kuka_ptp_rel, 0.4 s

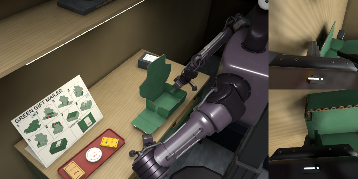R joints 55 71 -107 110 -15 -34 -65, 405 -290 41, 43 4 -90, 14 98 11, 9. L joints 49 56 -122 97 26 1 -36, 389 130 23, 49 -66 -57, 34 -46 82, 0. Torso joints 875. Base. Camera 64 793 1076, 37 -63 -68, -87 -50 -1

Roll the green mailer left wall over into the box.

R: PTP_REL {A1 0.23, A2 -0.97, A3 0.20, A4 0.25, A5 -1.57, A6 -2.18, A7 0.74}
R: GRIP(0.0)
L: PTP_REL {A1 5.87, A2 -2.63, A3 -2.20, A4 2.77, A5 -4.05, A6 -3.80, A7 -3.71}
